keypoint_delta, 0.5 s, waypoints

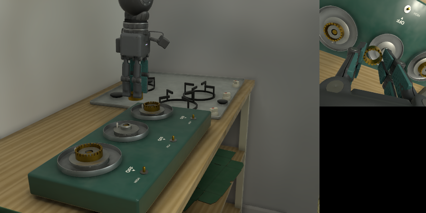R -68 242 874, -4 100 1, -29 0 -96, 37. Camera 417, 0 32 95, 100 1 0

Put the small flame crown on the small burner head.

R476519459489500493506499505
